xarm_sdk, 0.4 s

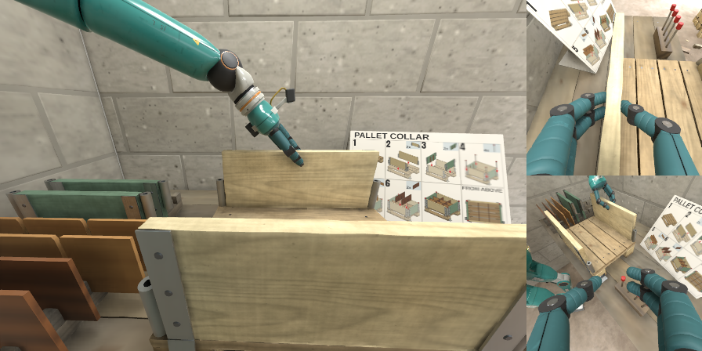R 500 -283 1091, 14 76 -64, 98 -18 0, 34, tips 0 -26 146, 12 25 147, -12 25 147. L 571 191 969, 36 -55 -75, -85 -52 -3, 13, tips 0 15 144, 12 -16 146, -12 -16 146. Base. Head 31 21. Camera 188 49 1077, 80 49 -35, 52 -85 0
right.set_servo_cartesian([499.8, -283.1, 1090.9, -179.8, -50.2, 79.4])
right.set_gripper_position(230)
right.move_thumb(0.0, -26.1, 145.5)
right.move_index(11.5, 25.1, 146.9)
right.move_middle(-11.5, 25.1, 146.9)
left.set_servo_cartesian([571.4, 191.0, 968.6, -177.6, -41.1, -60.2])
left.set_gripper_position(89)
left.move_thumb(0.0, 14.7, 144.5)
left.move_index(11.5, -15.7, 146.5)
left.move_middle(-11.5, -15.7, 146.4)
base.move(0.0, 0.0, 0.0)
head.move(31.5, 20.6)

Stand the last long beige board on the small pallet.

right.set_servo_cartesian([499.3, -283.4, 1091.2, -179.9, -50.2, 79.4])
right.set_gripper_position(229)
right.move_thumb(0.0, -25.8, 145.6)
right.move_index(11.5, 25.4, 147.1)
right.move_middle(-11.5, 25.4, 147.1)
left.set_servo_cartesian([571.6, 191.5, 966.2, -177.6, -41.0, -60.3])
left.set_gripper_position(1)
left.move_thumb(0.0, 11.2, 143.0)
left.move_index(11.5, -12.2, 145.5)
left.move_middle(-11.5, -12.7, 145.4)
